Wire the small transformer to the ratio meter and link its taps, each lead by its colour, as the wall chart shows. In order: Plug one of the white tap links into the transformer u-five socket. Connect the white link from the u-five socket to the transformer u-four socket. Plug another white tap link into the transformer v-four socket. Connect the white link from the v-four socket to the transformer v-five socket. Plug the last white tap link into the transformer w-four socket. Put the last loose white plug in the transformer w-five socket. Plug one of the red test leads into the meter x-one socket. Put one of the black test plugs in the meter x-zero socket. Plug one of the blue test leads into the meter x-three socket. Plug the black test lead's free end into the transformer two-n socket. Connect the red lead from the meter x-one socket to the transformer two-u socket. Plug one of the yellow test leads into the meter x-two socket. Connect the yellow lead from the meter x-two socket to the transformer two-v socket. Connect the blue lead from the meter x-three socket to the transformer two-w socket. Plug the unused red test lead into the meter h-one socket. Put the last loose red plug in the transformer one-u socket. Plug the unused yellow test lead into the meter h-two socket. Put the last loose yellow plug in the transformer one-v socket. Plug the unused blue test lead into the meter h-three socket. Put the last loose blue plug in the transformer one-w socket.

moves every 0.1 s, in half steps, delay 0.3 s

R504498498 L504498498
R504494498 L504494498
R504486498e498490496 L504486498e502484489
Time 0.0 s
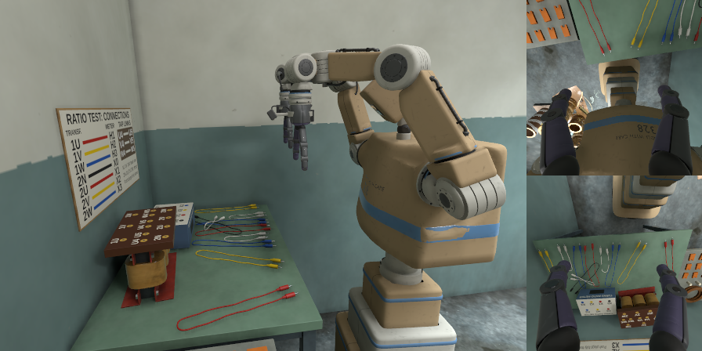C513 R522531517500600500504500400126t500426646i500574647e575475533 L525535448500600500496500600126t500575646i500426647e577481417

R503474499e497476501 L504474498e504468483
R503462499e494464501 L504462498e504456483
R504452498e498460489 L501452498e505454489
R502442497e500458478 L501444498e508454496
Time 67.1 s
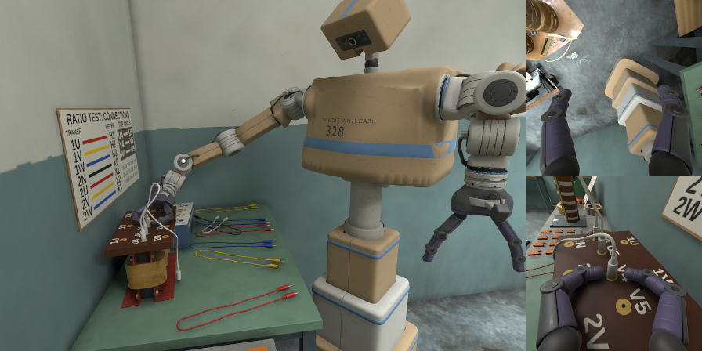C513 R409584456489534407401494510025t500479630i500521631e467533538 L598573377500600500404500528126t500575646i500426647e641479357

R505490513
R507482522
R507474529
R511462534499500502500
R516454533496500502500
R531458522490502508500
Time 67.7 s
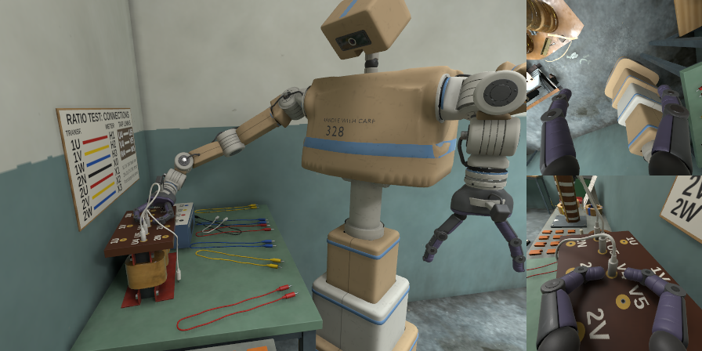C513 R410583459488534407401494510025t500479630i500521631e468533541 L598573377500600500404500528126t500575646i500426647e641479357

R547466506484504513500
R566484485476510517500
R581502471471518521500
R589518469470528518500
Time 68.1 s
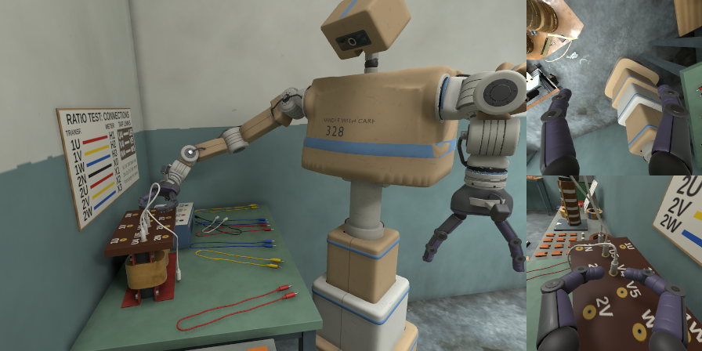C513 R413575464487531406401492511025t500479630i500521631e472533553 L598573377500600500404500528126t500575646i500426647e641479357

R593532474472536512500e624590500
R585548483479540505500
R573564489488542497500
R549582495496542488500
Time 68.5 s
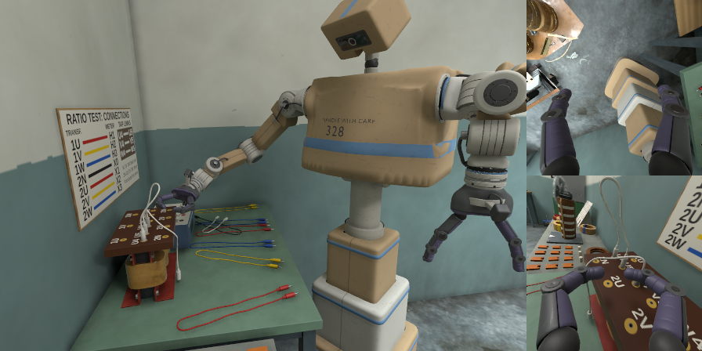C513 R428575460472512405405482525025t500479630i500521631e490548561 L598573377500600500404500528126t500575646i500426647e641479357

R533598498502542482500
R514604500508540478500
R502600501511538476500
R493594500514538476500
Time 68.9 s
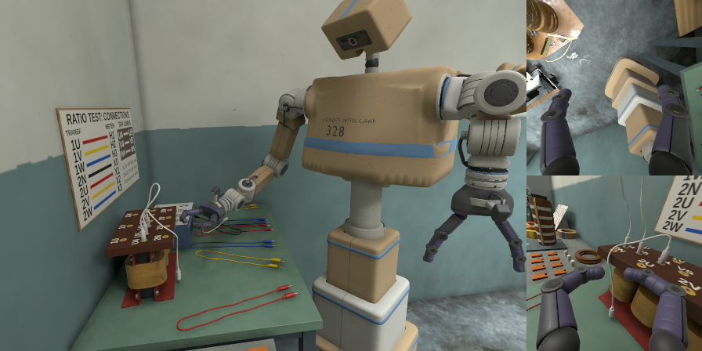C513 R441588458446505416416487553025t500479630i500521631e515562556 L598573377500600500404500528126t500575646i500426647e641479357

R490584500514536476500
R491566499512530479500
R493546500510522485500
R496524502507514490500
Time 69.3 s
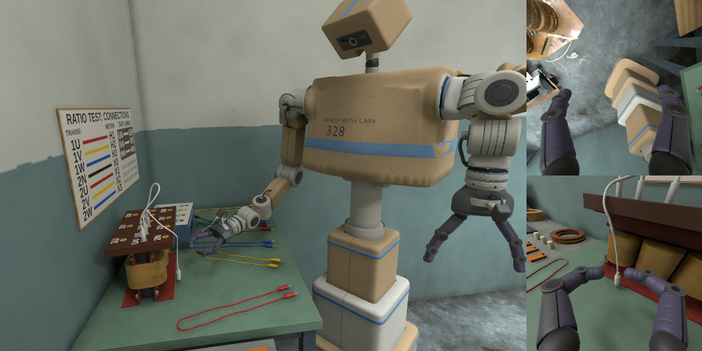C513 R442610458427520435433494574025t500479630i500521631e527568541 L598573377500600500404500528126t500575646i500426647e641479357

R498512503
hold
hold
hold
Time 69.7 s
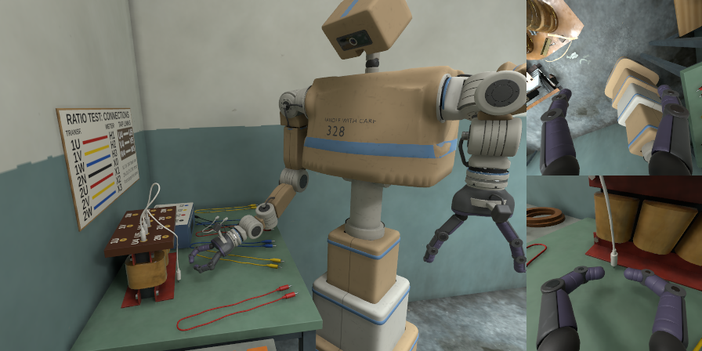C513 R440621458420533450446495584025t500479630i500521631e530570530 L598573377500600501404500528126t500575646i500426647e641479357

R500498500500502500500
hold
R494500498
R487502494502500501500
R479506488
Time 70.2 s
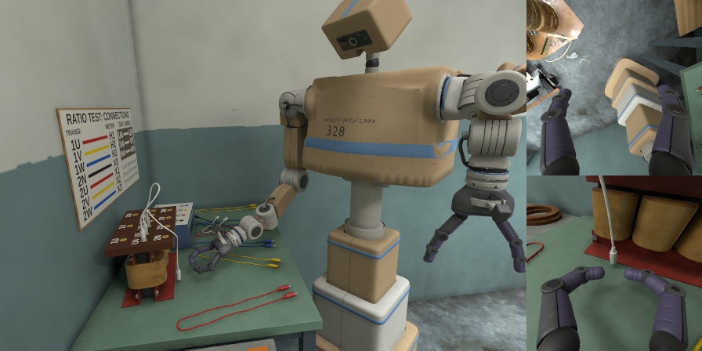C513 R440622458420534451447495584025t500479630i500521631e530570529 L598573377500600501404500528126t500575646i500426647e641479357

R472508484502500501500
R470508484
R471506485
R477504487
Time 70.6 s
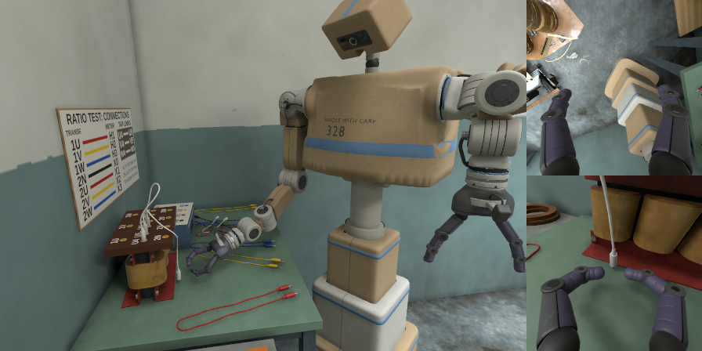C513 R436623456419534452447494585025t500479630i500521631e526570524 L598573377500600501404500528126t500575646i500426647e641479357

R482502490
R489500495
R494500498
R497500501
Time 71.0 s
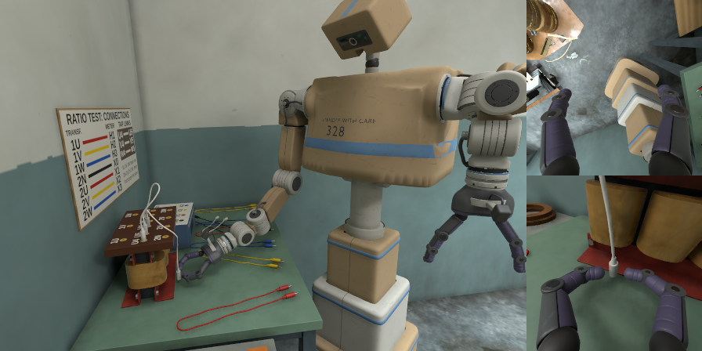C513 R431625453419534452447494585025t500479630i500521631e521570520 L598573377500600501404500528126t500575646i500426647e641479357

R499498502502500501500
hold
R501498503500500500500
hold
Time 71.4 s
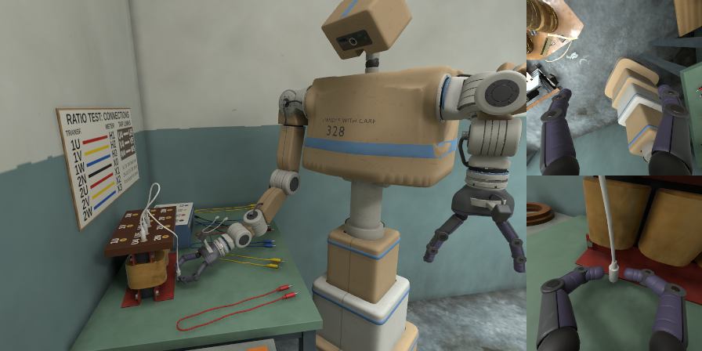C513 R429625452419534452447494585025t500479630i500521631e519569518 L598573377500600501404500528126t500575646i500426647e641479357

hold
hold
R499496502
R499498502
R498498503
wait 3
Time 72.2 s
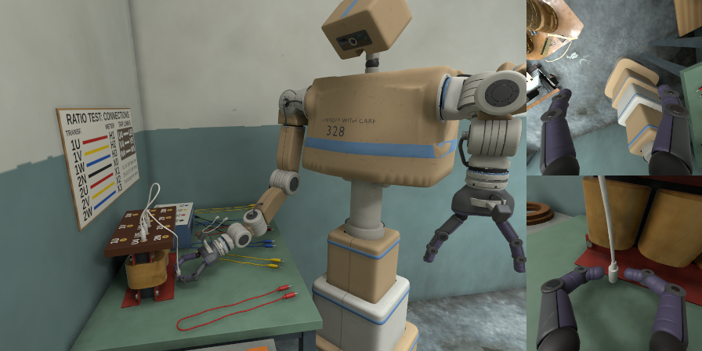C513 R429625452419534452447493585025t500479630i500521631e519569518 L598573377500600501404500528126t500575646i500426647e641479357

R502496501t500504500i500495500
hold
Rt500504500i500495500
Rt500503500i500495500
Rt500503500i500495500
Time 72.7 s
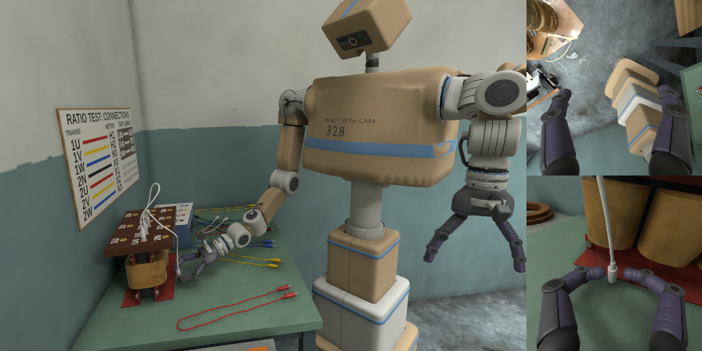C513 R429625452419534452447493585021t500481630i500519631e519569518 L598573377500600501404500528126t500575646i500426647e641479357

Rt500503500i500495500
Rt500503500i500495500
R502496501t500501499i500496498
R503490502t500508494i500486491
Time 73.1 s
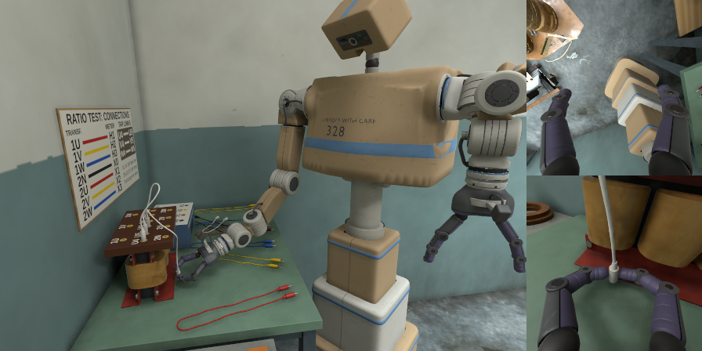C513 R429625452419534452447493585012t500485630i500513631e519569518 L598573377500600501404500528126t500575646i500426647e641479357

R504484505t500514489i500478483
R507474507t500516489i500477482e507502522
R510464507t500516490i500476483
R518458510i500476484
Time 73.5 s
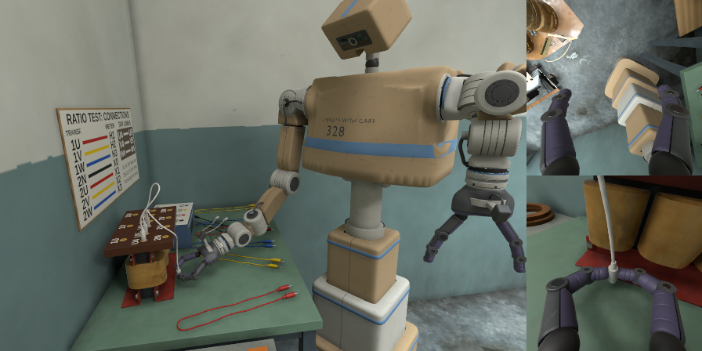C513 R429624452419534452447493585007t500486629i500510630e520569519 L598573377500600501404500528126t500575646i500426647e641479357

R525456513t500515491
R533454515497498501500
R535448519494498501500
R531432526492498502500
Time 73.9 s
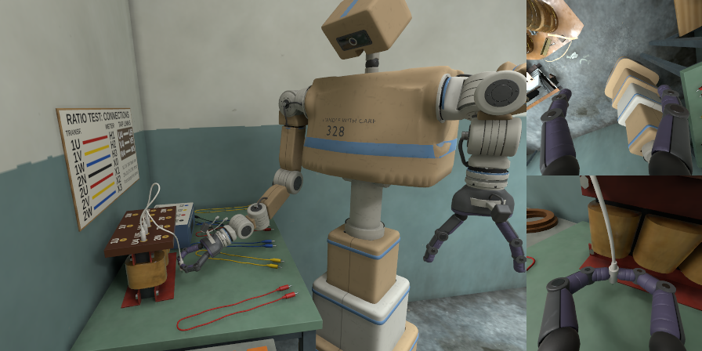C513 R432617453419534452447493585006t500487629i500510629e523570524 L598573377500600501404500528126t500575646i500426647e641479357

R520418531489496502500
R505402532489494502500
R487392530491492503500e481488560
R466398525493492503500
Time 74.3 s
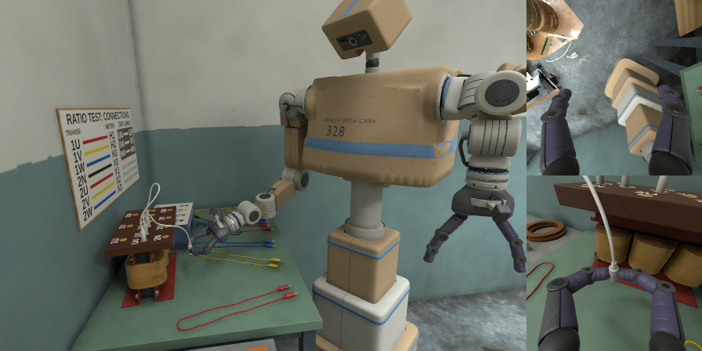C513 R439604458420532450446497584006t500487629i500510630e531570533 L598573377500600501404500528126t500575646i500426647e641479357

R445404523496494502500
R425420517500496500500
R410430514503498495500
R408444514506500492500
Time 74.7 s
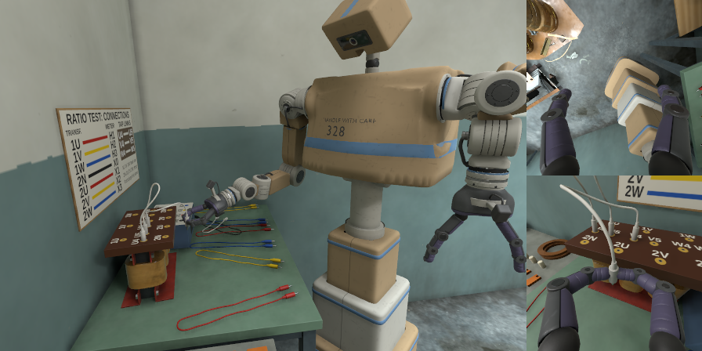C513 R435583463422528444442501581006t500487629i500510630e528567545 L598573377500600501404500528126t500575646i500426647e641479357

R410452514506502492500
R428470513506504492500
R447486510505504493500
R468506505503502495500
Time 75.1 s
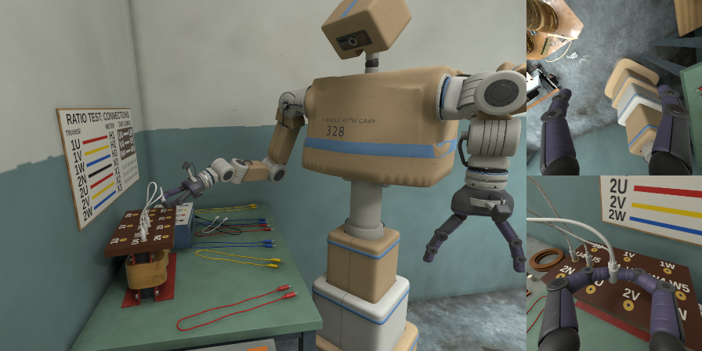C513 R416570466424533444441500581006t500487629i500510630e509563548 L598573377500600501404500528126t500575646i500426647e641479357

R483522500
R491526499
R498522499
R501514498
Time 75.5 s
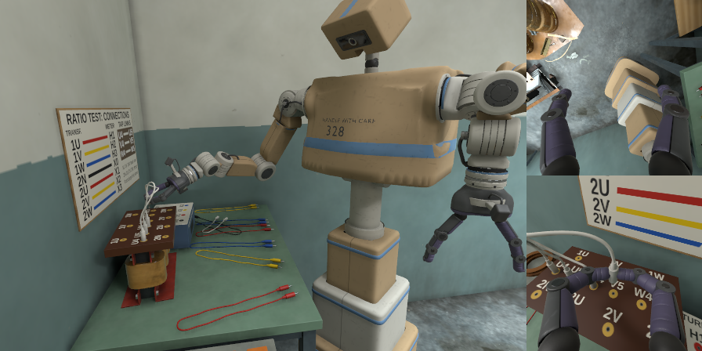C513 R406569467424538447443501582006t500487629i500510630e498560545 L598573377500600500404500528126t500575646i500426647e641479357

R502506501
R502500501
hold
R502498501
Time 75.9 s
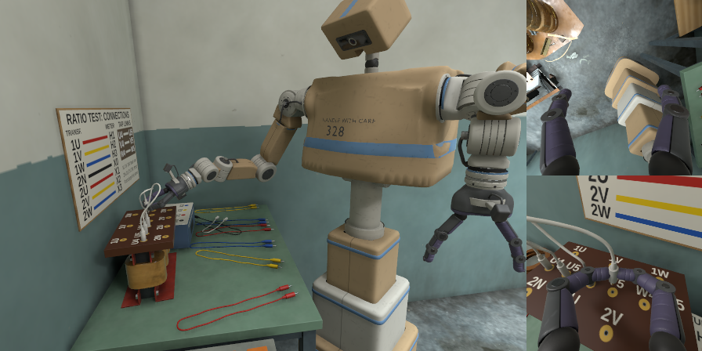C513 R405574466424538447443500582006t500487629i500510630e498560544 L598573377500600500404500528126t500575646i500426647e641479357

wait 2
R503498502501500503500
R505502503498500506500
R507504505497500508500
R507504505495500507500
R507506505495500507500
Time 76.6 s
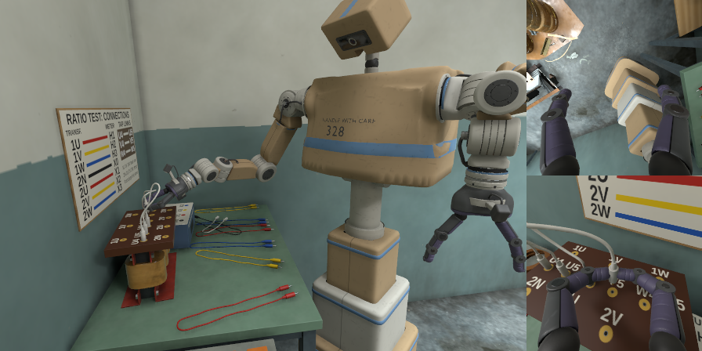C513 R405574466424537447443500582006t500487629i500510630e499561544 L598573377500600500404500528126t500575646i500426647e641479357

R505506503497500508500
R505506503497500508500
R503506502
R503510502
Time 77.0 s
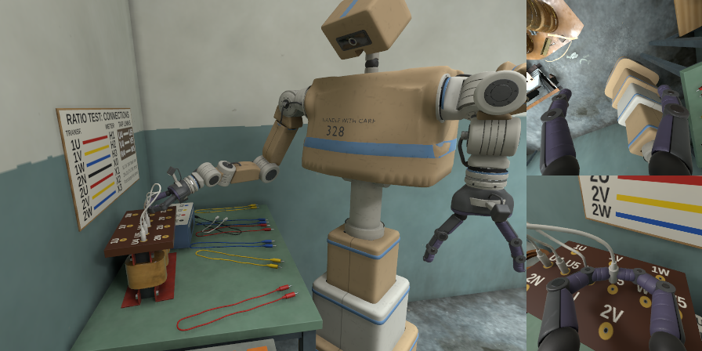C513 R406576467422532446443499582006t500487629i500510630e502562544 L598573377500600500404500528126t500575646i500426647e641479357

R502510501
R502510501
R502508501
R502508501
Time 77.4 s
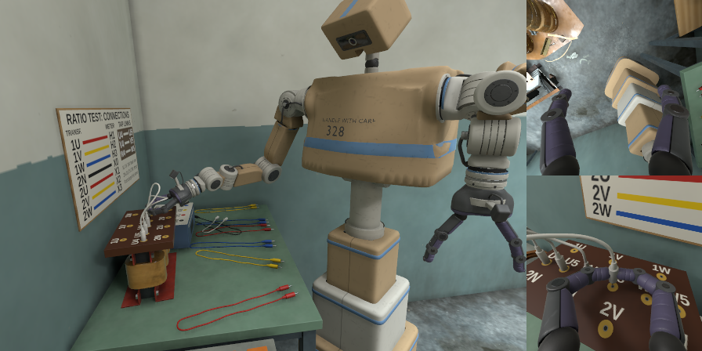C513 R406578467421529445443498582006t500487629i500510630e503563544 L598573377500600500404500528126t500575646i500426647e641479357

R502510501
R502510501
R503512502
R503514502
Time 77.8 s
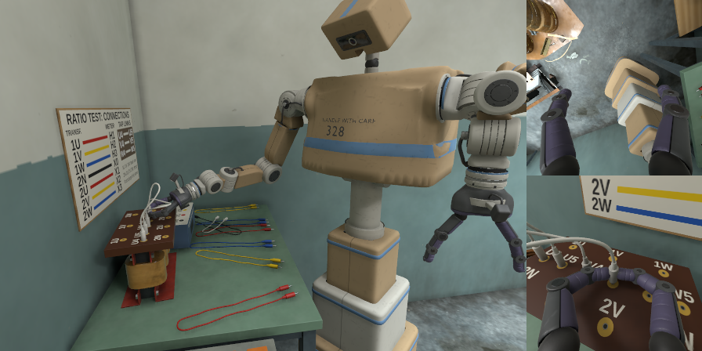C513 R406580467421529446443498582006t500487629i500510630e504563544 L598573377500600500404500528126t500575646i500426647e641479357

R503518502
R503522502
R503524502
R503526502
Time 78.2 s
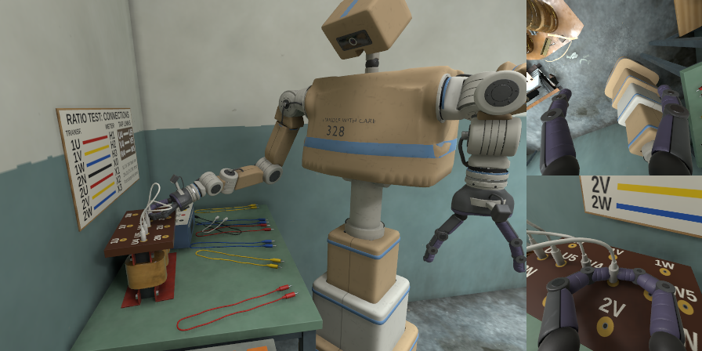C513 R406581467421528445443498582006t500488629i500510630e504563543 L598573377500600501404500528126t500575646i500426647e641479357

R505524503
R501498503500500500500
hold
hold
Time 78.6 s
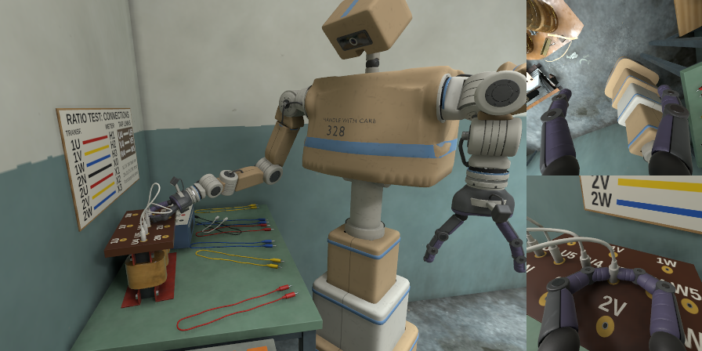C513 R406583467421528445443498582006t500488629i500510630e504563542 L598573377500600501404500528126t500575646i500426647e641479357

hold
hold
R501496503
hold
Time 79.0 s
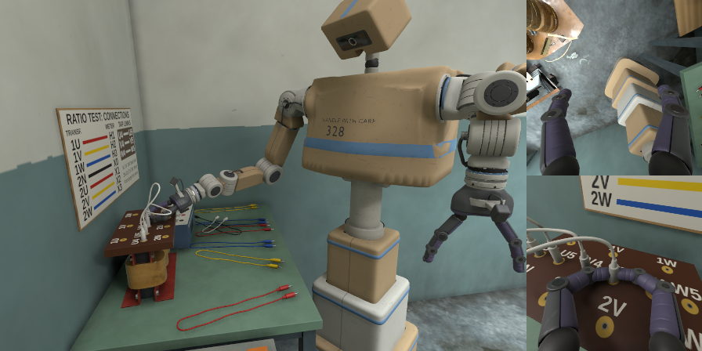C513 R405583467421528445443498582006t500488629i500510630e504564542 L598573377500600501404500528126t500575646i500426647e641479357

hold
Rt500508495i500486492
Rt500501500i500499500
Rt500498500i500502500
Rt500496500i500504500
R500496500t500492500i500509500
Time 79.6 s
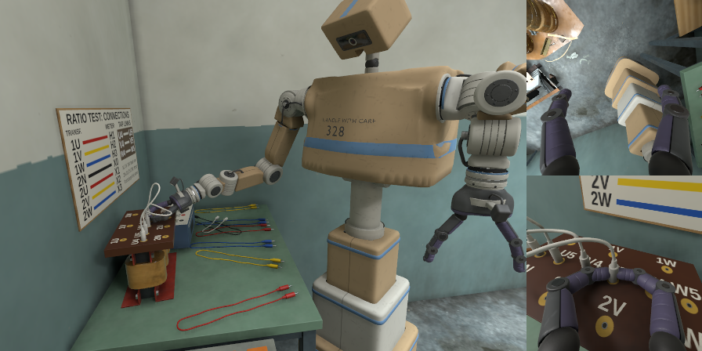C513 R406583467421528445443498582006t500487629i500510630e504564543 L598573377500600500404500528126t500575646i500426647e641479357

Rt500491500i500510500
Rt500496500i500506500
hold
Rt500502501
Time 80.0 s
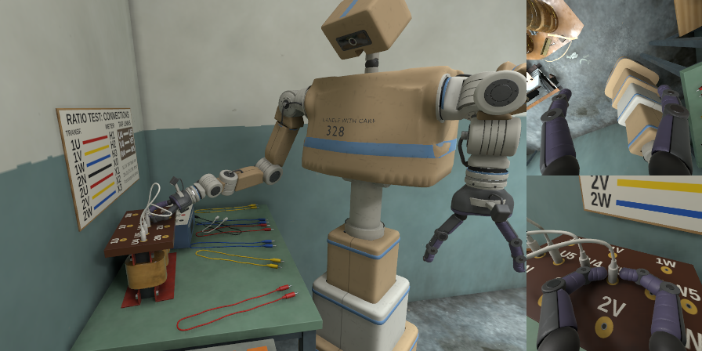C513 R405583467421528445443498582019t500480629i500516630e504564542 L598573377500600500404500528126t500575646i500426647e641479357

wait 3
R505496503
R510494507
R518488512
R528482519
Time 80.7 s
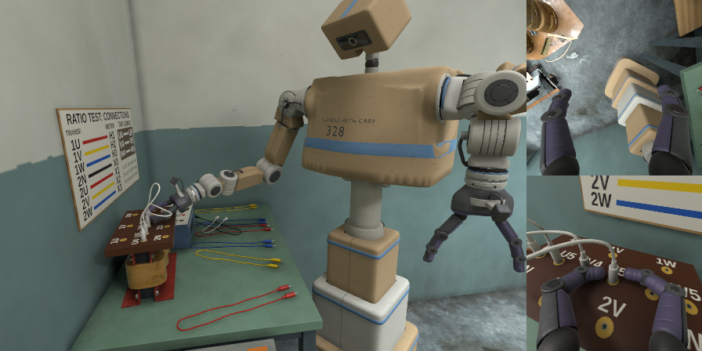C513 R405583467421528445443498582025t500479630i500521630e504564542 L598573377500600500404500528126t500575646i500426647e641479357

R540476527
R550472537
R557472544504500501500
R557480551511502498500
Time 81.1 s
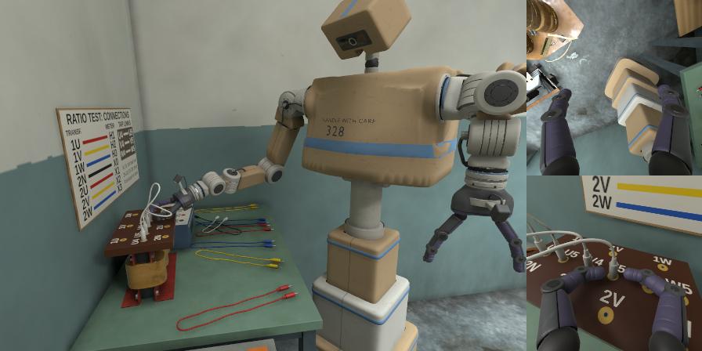C513 R409581469421528445443498582025t500479630i500521630e507564546 L598573377500600501404500528126t500575646i500426647e641479357

R552494558521504495500e533480554
R545510565532506493500e524478550
R533528569541506489500
R526544571548506487500
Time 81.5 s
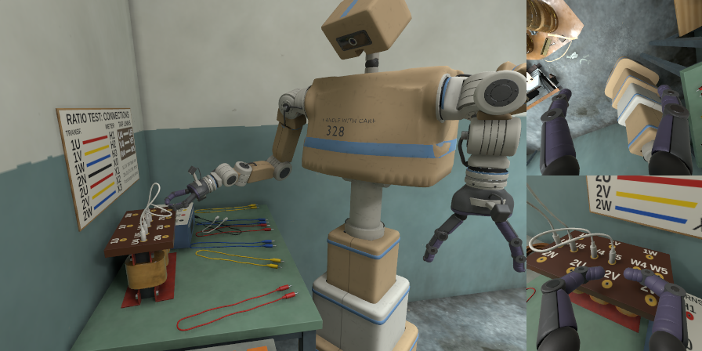C513 R422576480421532448444495582025t500479630i500521630e518561559 L598573377500600501404500528126t500575646i500426647e641479357

R519554574552506485500
R516556576551506482500
R513556577551506479500
R510552577550506476500
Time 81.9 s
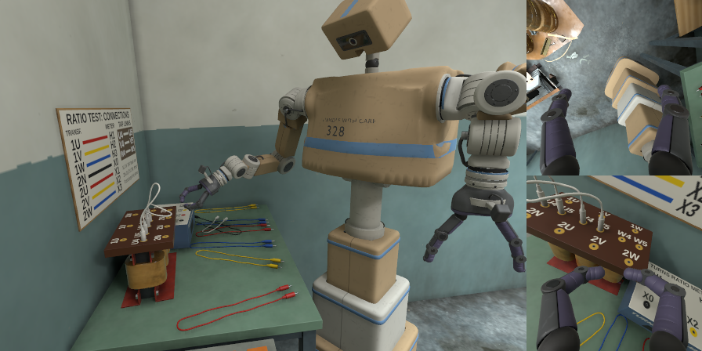C513 R429584495423552464445474580025t500479630i500521630e520557567 L598573377500600501404500528126t500575646i500426647e641479357

R511548580550504476500
R511544580549502475500
R512542581546502471500
R514540585546502468500
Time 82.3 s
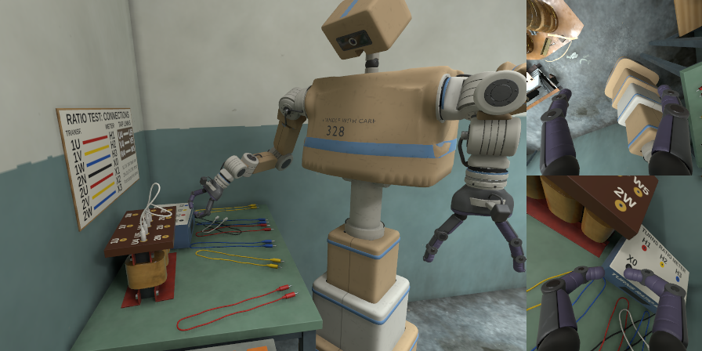C513 R431595509430570486443457570025t500479630i500521630e517554569 L598573377500600500404500528126t500575646i500426647e641479357

R514538585545502466500
R515532583542500463500
R514528585540498460500
R514522585534498458500
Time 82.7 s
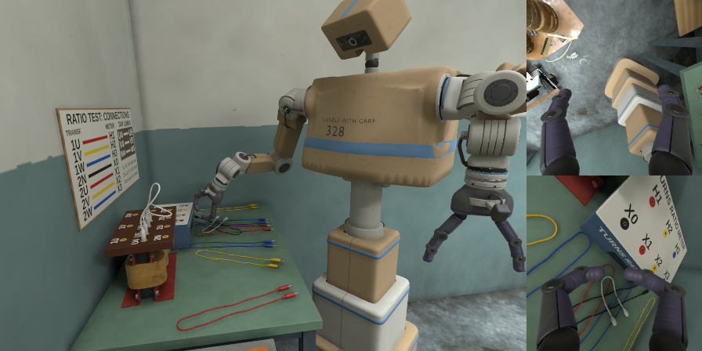C513 R434605530447583516433447552025t500479630i500521630e517560560 L598573377500600500404500528126t500575646i500426647e641479357

R516518586530496453500
R520516584527496450500
R523518579522494450500
R526522576517494451500
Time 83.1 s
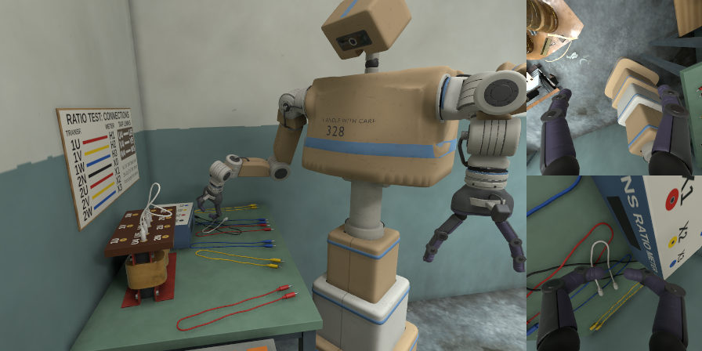C513 R437611546467587536420454538025t500479630i500521630e514563553 L598573377500600500404500528126t500575646i500426647e641479357

R527522563511494456500
R524520550506494463500
R519514535502496472500
R512508521501498484500
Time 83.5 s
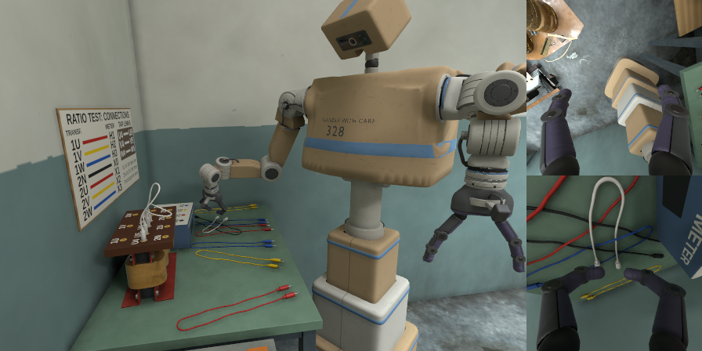C513 R442616566500586550406483528025t500479630i500521630e504561550 L598573377500600500404500528126t500575646i500426647e641479357

R506502509
R503498502501500498500
R503498499
hold
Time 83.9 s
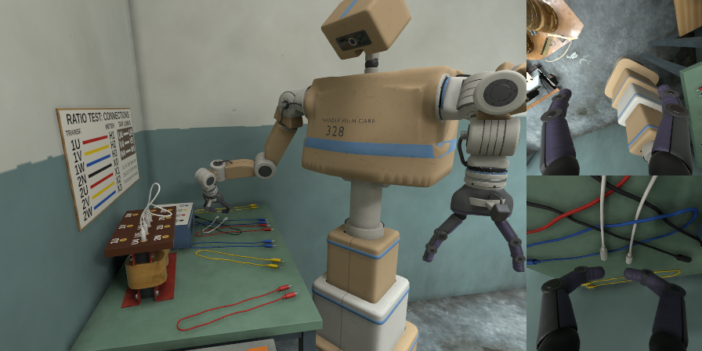C513 R446619572513584552403499526025t500479630i500521630e501559551 L598573377500600500404500528126t500575646i500426647e641479357

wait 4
R503498499
hold
hold
R503496499
hold
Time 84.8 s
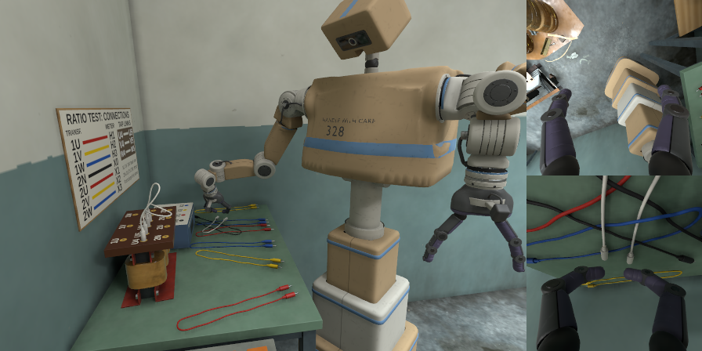C513 R446619572514584553403500526025t500479630i500521630e500559551 L598573377500600500404500528126t500575646i500426647e641479357

R504498501
R507504505
R513512509500502500500
R521524515500504500500
R526534518500506500500
R521532515
